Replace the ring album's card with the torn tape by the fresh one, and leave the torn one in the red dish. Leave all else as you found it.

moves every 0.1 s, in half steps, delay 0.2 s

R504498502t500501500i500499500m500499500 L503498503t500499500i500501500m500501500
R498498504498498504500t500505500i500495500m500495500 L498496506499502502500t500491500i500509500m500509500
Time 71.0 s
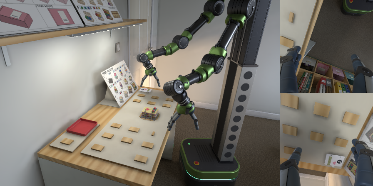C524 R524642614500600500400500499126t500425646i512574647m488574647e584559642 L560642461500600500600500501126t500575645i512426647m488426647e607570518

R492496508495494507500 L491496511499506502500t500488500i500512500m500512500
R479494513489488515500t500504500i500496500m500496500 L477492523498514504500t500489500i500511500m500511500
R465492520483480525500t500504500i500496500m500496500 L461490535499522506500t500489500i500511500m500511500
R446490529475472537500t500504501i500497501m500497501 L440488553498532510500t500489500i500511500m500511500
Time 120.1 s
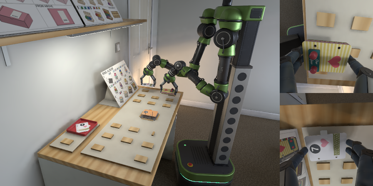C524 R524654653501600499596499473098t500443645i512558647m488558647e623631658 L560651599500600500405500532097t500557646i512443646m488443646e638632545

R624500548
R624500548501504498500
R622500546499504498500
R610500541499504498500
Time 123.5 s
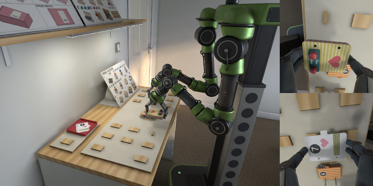C524 R532654574501600500594499467098t500443645i512558647m488558647e628629560 L526651504500600500406500533097t500557646i512443646m488443646e603632448

B509532500
B507523499
B504515499
hold
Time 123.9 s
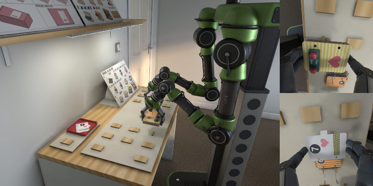C524 R527654559501600500594499467098t500443645i512558647m488558647e623629546 L520651488500600500406500533097t500557646i512443646m488443646e598632434

hold
hold
B500501500
hold
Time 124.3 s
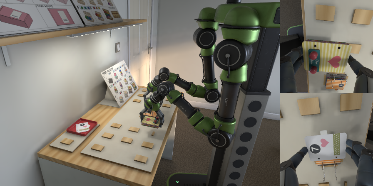C524 R526654557501600500594499467098t500443645i512558647m488558647e623629544 L520650486500600500406500533097t500557646i512443646m488443646e598632432

hold
hold
hold
R500498492
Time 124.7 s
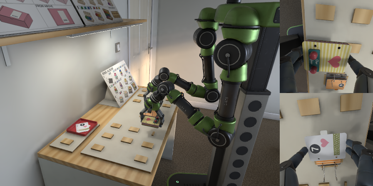C524 R526654557501600500594499467098t500443645i512558647m488558647e622629544 L520651486500600500406500533097t500557646i512443646m488443646e597632432

R495498481
R490498463
R484498450498500501500
R482498441
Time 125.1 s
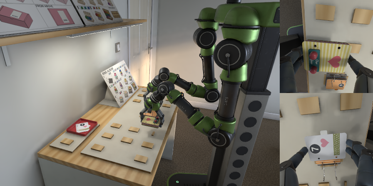C524 R525654555501600500594499467098t500443645i512558647m488558647e622629545 L520650486500600500406500533097t500557646i512443646m488443646e597632432

R479498439
R481502447498500499500
R486506456
R492510471
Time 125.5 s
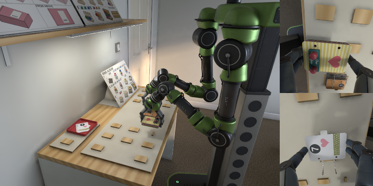C524 R522654546501600499594499467098t500443645i512558647m488558647e618630548 L520650486500600500406500533097t500557646i512443646m488443646e597632432

R498512484
R500512494
R502514499
R502516499
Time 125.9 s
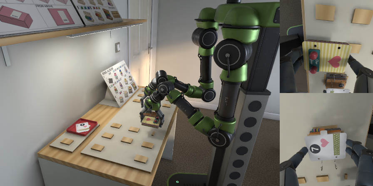C524 R521656541502600498594498467098t500443645i512558647m488558647e616630549 L520650486500600500406500533097t500557646i512443646m488443646e597632432

R502520499
R502524499
R502528499
R502528499
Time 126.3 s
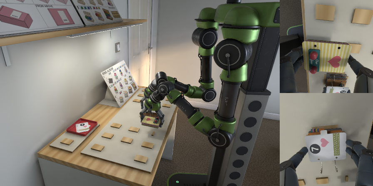C524 R521659541502600498594498467098t500443645i512558647m488558647e617630549 L520650486500600500406500533097t500557646i512443646m488443646e597632432

R502526499
R502518499
hold
hold
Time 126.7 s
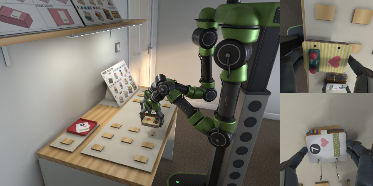C524 R521663541502600498594498467098t500443645i512558647m488558647e619630549 L520650486500600500406500533097t500557646i512443646m488443646e597632432

hold
hold
Rt500503500i500497500m500498500
Rt500501500i500500501m500500501
Rt500499500i500502500m500502500
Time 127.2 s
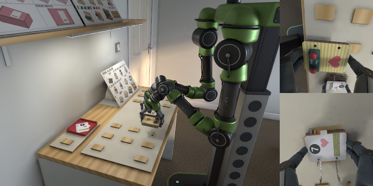C524 R521664541501600498594498467098t500443645i512558647m488558647e619630549 L520650486500600500406500533097t500557646i512443646m488443646e597632432

Rt500497500i500503500m500503500
R502500499t500496500i500504500m500504500
Rt500492500i500506500m500506500
Ri500504500m500504500
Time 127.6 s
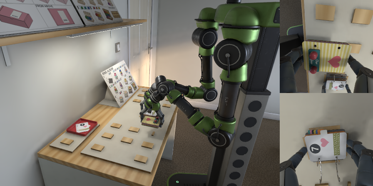C524 R521664541502600498594498467104t500440645i512561647m488561647e619630549 L520650486500600500406500533097t500557646i512443646m488443646e597632432

hold
hold
Rt500500501
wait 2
R502494499t500501500
R502484499
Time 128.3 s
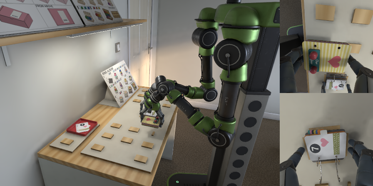C524 R521664541502600498594498467114t500433646i512565647m488565647e619630549 L520650486500600500406500533097t500557646i512443646m488443646e597632432

R502466499
R502446501
R503434512500502500500
R505434528500506500500
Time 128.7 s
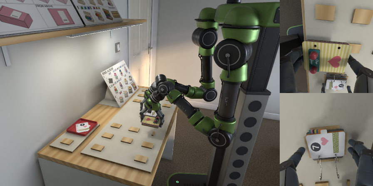C524 R521660541501600498594498467113t500434646i512565647m488565647e618630549 L520650486500600500406500533097t500557646i512443646m488443646e597632432

R510444551500514500500 L502498506
R514458575500524500500 L502498514
R519470599502532499500 L503498532
R522474618502538501500 L505500555
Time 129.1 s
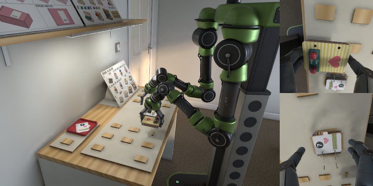C524 R522651548501600498592498461113t500434646i512565647m488565647e616630547 L520650487500600500406500533097t500557646i512443646m488443646e597632432

R523476629502542501500 L505500579
R524476634502542501500 L506500604
R522476635504542499500 L506500621
R524478632504540499500 L506502629
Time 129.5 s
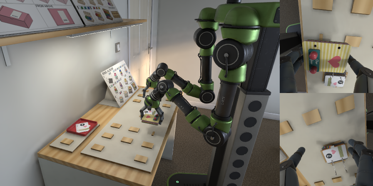C524 R525647568500600498581499442113t500434646i512565647m488565647e613631543 L520651498500600500406500533097t500557646i512443646m488443646e591632437

R521480621504538499500 L507500633501500498500
R518482605504534499500 L507500633
R516484581502526499500 L508500628
R514488558502518499500 L508500620
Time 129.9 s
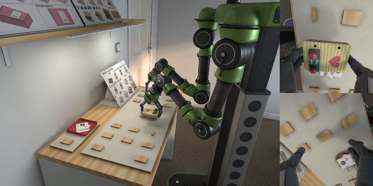C524 R527643588500600499567499426113t500434646i512565647m488565647e605632543 L520651519501600500406501533097t500557646i512443646m488443646e583630450

R508492535502512501500 L508500604
R505496517 L506502581
L505508557
L502516531
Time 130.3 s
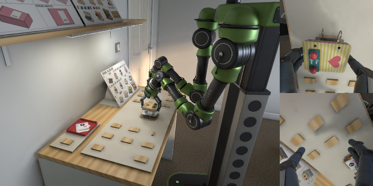C524 R529642596500600499560499420113t500434646i512565647m488565647e602632544 L521652538501600500406501533097t500557646i512443646m488443646e577627462

L502516514
L501512504
hold
hold
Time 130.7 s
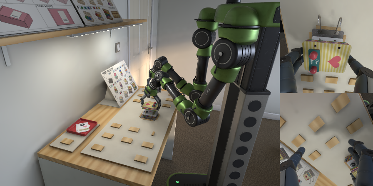C524 R529642596500600500560500420113t500434646i512565647m488565647e602632544 L521654542501600500406501533097t500557646i512443646m488443646e577626464

hold
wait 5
L501502496
L500508494
L500512494
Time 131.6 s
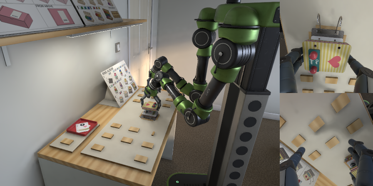C524 R529642596500600500560500420113t500434646i512565647m488565647e602632544 L521655542501600500406501533097t500557646i512443646m488443646e577626464

L501512496
L501512498501500502500
L502512499
L504516499
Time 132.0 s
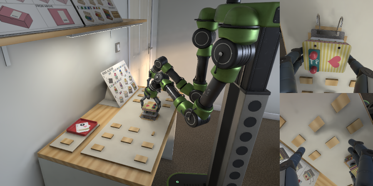C524 R529642596500600500560500420113t500434646i512565647m488565647e602632544 L521657541501600500406501533097t500557646i512443646m488443646e577626463

L504518499
L501520498
L501522498
L501522498
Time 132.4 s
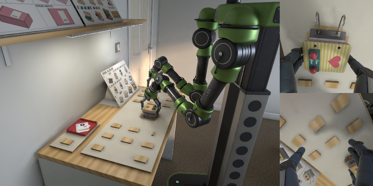C524 R529642596500600500560500420113t500434646i512565647m488565647e602632544 L521660542500600500406500533097t500557646i512443646m488443646e578627463

L501520498
hold
hold
hold
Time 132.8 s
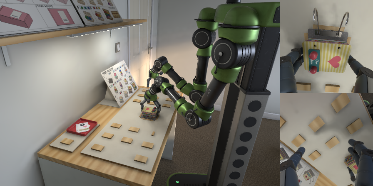C524 R529642596500600500560500420113t500434646i512565647m488565647e602632544 L521664542500600500406500533097t500557646i512443646m488443646e578627462

hold
L501500498t500496501i500505501m500504501
Lt500499500i500500501m500500501
Lt500501500i500498500m500498500
Lt500503500i500497500m500497500
Lt500504500i500496500m500496500
Lt500507500i500494500m500494500
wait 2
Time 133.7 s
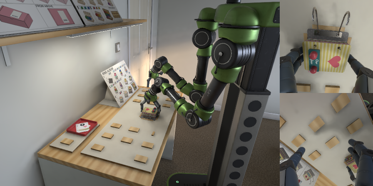C524 R529642596500600500560500420113t500434646i512565647m488565647e602632544 L521664541500600500406500533106t500561646i512439647m488439647e578627462

hold
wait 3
L502494499
L502484499
L502466499
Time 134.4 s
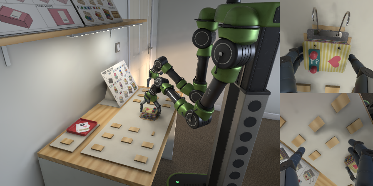C524 R529642596500600500560500420113t500434646i512565647m488565647e602632544 L521664541500600500406500533114t500566646i512435647m488435647e578627462

L501446498
L501438498
L501444498
L501460498
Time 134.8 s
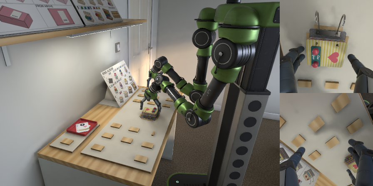C524 R529642596500600500560500420113t500434646i512565647m488565647e602632544 L521657542500600501406500533114t500566646i512435647m488435647e578627463

hold
hold
L502496499
hold
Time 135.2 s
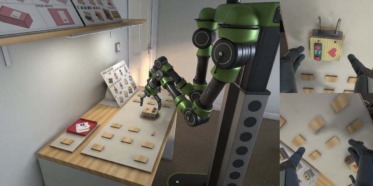C524 R529642596500600500560500420113t500434646i512565647m488565647e602632544 L521652541500600501406500533114t500566646i512435647m488435647e577626464

hold
L499498488t500496500i500504500m500504500
L496498476t500488500i500512500m500512500
L489498459i500512500
L484496448t500489500i500512500m500511500
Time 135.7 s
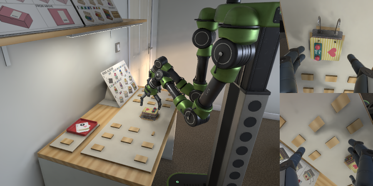C524 R529642597500600500560500420113t500434646i512565647m488565647e602632544 L520652540500600500406500533104t500561646i512440647m488440647e577626464

L482496441t500489500i500512500m500512500
L480496435t500489500i500512500m500512500
L481496437t500489500i500512500m500512500
L478496435t500489500i500512500m500512500
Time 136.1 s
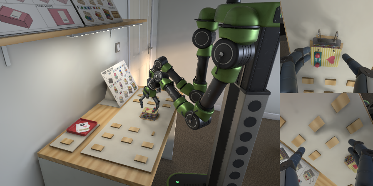C524 R529642596500600500560500420113t500434646i512565647m488565647e602632544 L518652532500600501406500533075t500547646i512455647m488455647e578628458

L479496437t500488500i500512500m500512500
L481498437498500501500t500488500i500512500m500512500
L481502439t500488500i500506500m500511500
L482508443t500496499i500503499m500503499
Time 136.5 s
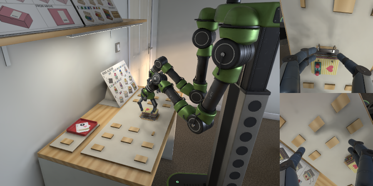C524 R529642596500600500560500420113t500434646i512565647m488565647e602632544 L514651523501600501406500533050t500535646i512468647m488467647e579629454

L488520456t500497500i500503500m500503500
L492528469t500497500m500502500
L497534482t500494498i500504499m500505499
L497532490t500499500i500501500m500501500
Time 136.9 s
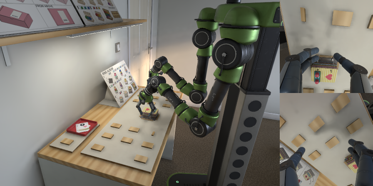C524 R529642596500600500560500420113t500434646i512565647m488565647e602632544 L512654514500600500406500533035t500527646i512474647m488474647e581630448

L501522496i500501500
Lm500499501
hold
hold
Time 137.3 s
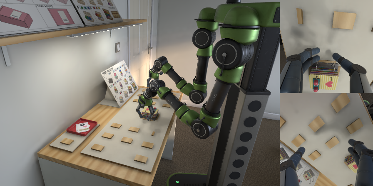C524 R529642596500600500560500420113t500434646i512565647m488565647e602632544 L511658513500600500406500533033t500525645i512475646m488476647e583631447

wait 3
L502498499
L504498505500504500500
L506498515500510500500
L511500524500516500500
L513500532500522500500
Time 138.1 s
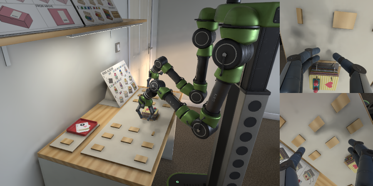C524 R529642596500600500560500420113t500434646i512565647m488565647e602632544 L511658513500600500406500534033t500525646i512476646m488476647e583631447

L513500534501524502500
L514498536502524501500
L513498532502520499500
L512498528500516500500
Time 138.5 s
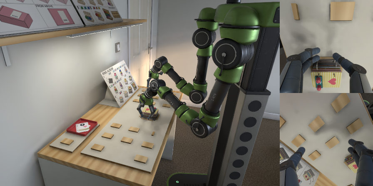C524 R529642596500600500560500420113t500434646i512565647m488565647e602632544 L513658519500600499411500545033t500525646i512476646m488476647e582630449

L508498523500512500500
L507500517500508500500
L506500513502506499500
L507498511
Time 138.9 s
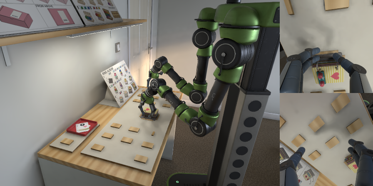C524 R529642596500600500560500420113t500434646i512565647m488565647e602632544 L514658523500600499415500553033t500525646i512476646m488476647e581630451

L506498507
L505498503500502500500
hold
hold
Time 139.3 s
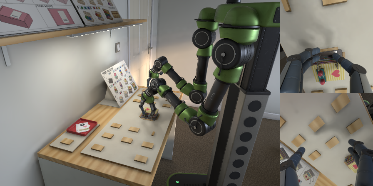C524 R529642596500600500560500420113t500434646i512565647m488565647e602632544 L515658525500600500416500554033t500525646i512476646m488476647e581630451

hold
L498496492t500509500i500492500m500492500
L495492481t500520499i500483500m500483499
L489482466500496500500t500531498i500477500m500476499
L484470450500492500500t500528499i500474500m500474500
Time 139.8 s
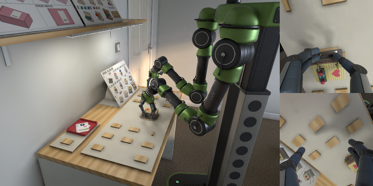C524 R529642596500600500560500420113t500434646i512565647m488565647e602632544 L515658525500600500416500555041t500530646i512472647m488472647e581630451

L479454437500482500500t500516500i500481500m500481500
L476440428500472500500t500505501
L474430422500464500500
L474426422498462501500
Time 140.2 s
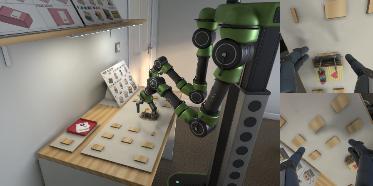C524 R529642596500600500560500420113t500434646i512565647m488565647e602632544 L512653517500600500413500550098t500560645i512444647m488444647e581630449

L477432430498466501500
L482442441498470501500
L486458456500478500500
L492470469500486500500
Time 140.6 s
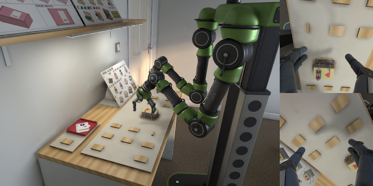C524 R529642596500600500560500420113t500434646i512565647m488565647e602632544 L508641504500600500405500530100t500559646i512442647m488442647e579630449

L495482483498492501500
L499490490498496501500
hold
hold
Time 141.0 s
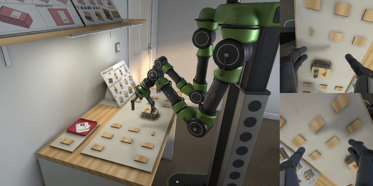C524 R529642596500600500560500420113t500434646i512565647m488565647e602632544 L506637500500600500403500523100t500559646i512442647m488442647e577630449

hold
hold
hold
hold
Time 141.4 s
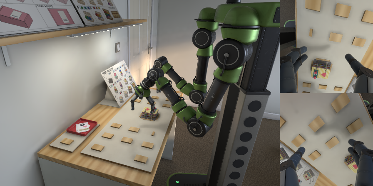C524 R529642596500600500560500420113t500434646i512565647m488565647e602632544 L506637500500600500403500523100t500559646i512442647m488442647e577630449

hold
hold
hold
hold
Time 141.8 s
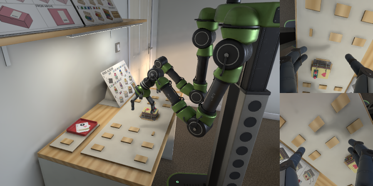C524 R529642596500600500560500420113t500434646i512565647m488565647e602632544 L506637500500600500403500523100t500559646i512442647m488442647e577630449

done
